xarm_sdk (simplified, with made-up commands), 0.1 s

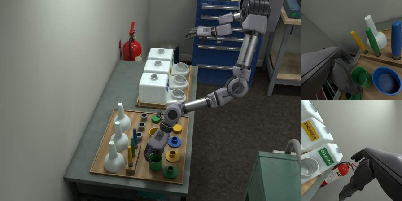R 309 -300 235, 56 -32 -77, 83 26 49, 96, tips 15 -12 123, 26 105 124, 5 106 125, -16 106 122, -40 102 103. L 437 619 117, 0 0 -100, -58 -82 0, 80, tips 15 0 124, 25 -94 126, 5 -94 125, -11 -40 66, -27 -38 59. Base. Camera 286 1572 1234, 13 -76 -63, -99 -16 -1
right.set_servo_cartesian([309.1, -300.0, 234.8, 147.3, 24.2, 92.7])
right.set_gripper_position(850)
right.move_thumb(15.0, -12.1, 123.1)
right.move_index(25.9, 105.4, 124.4)
right.move_middle(5.0, 106.4, 125.3)
right.move_ring(-16.1, 106.2, 121.7)
right.move_little(-39.7, 102.0, 103.2)
left.set_servo_cartesian([437.1, 619.2, 116.6, -180.0, 0.1, -35.2])
left.set_gripper_position(704)
left.move_thumb(15.1, 0.5, 124.1)
left.move_index(24.8, -94.0, 125.7)
left.move_middle(5.0, -94.2, 125.3)
left.move_ring(-11.3, -39.8, 66.2)
left.move_little(-27.1, -37.6, 59.5)
base.move(0.0, 0.0, 0.0)

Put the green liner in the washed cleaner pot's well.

right.set_servo_cartesian([309.2, -300.1, 235.2, 147.3, 24.2, 92.6])
right.move_thumb(15.0, -12.0, 123.1)
right.move_ring(-16.1, 106.2, 121.8)
left.set_servo_cartesian([435.6, 617.1, 116.4, -180.0, 0.1, -34.7])
left.set_gripper_position(705)
left.move_thumb(15.2, 0.0, 124.3)
left.move_index(24.7, -94.0, 125.7)
left.move_ring(-11.3, -40.3, 66.2)
left.move_little(-27.1, -37.4, 59.7)
base.move(0.1, 0.0, 0.0)
